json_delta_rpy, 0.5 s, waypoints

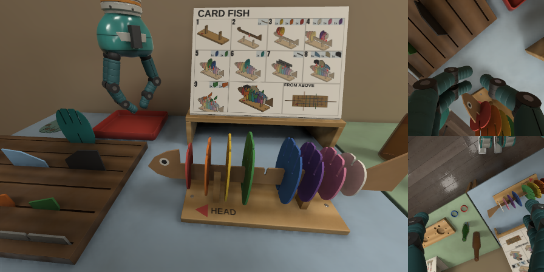R 316 -196 485, 0 0 -100, 0 100 0, 126, tips 0 -75 146, 12 74 147, -12 74 147. L 388 335 161, -6 2 -100, 96 -25 -7, 10, tips 0 14 145, 12 -13 146, -12 -13 147. Base. Head 32 32. Camera 184 47 284, 72 44 -53, 52 -85 0

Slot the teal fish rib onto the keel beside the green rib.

{"right": {"position": {"x": 0.3, "y": 0.0, "z": -0.2}, "rotation": {"roll": -0.1, "pitch": 0.0, "yaw": 0.0}}, "left": {"position": {"x": -33.0, "y": 195.8, "z": -12.4}, "rotation": {"roll": -0.2, "pitch": -0.5, "yaw": 33.2}, "thumb": {"thumb_x": 0.0, "thumb_y": -0.2, "thumb_z": 0.0}, "index": {"index_x": 0.0, "index_y": -0.1, "index_z": 0.0}, "middle": {"middle_x": 0.0, "middle_y": -0.1, "middle_z": 0.0}}, "base": {"forward": -0.1, "left": 0.2, "turn_left": 0.0}, "head": {"pan": -0.1, "tilt": -0.1}}
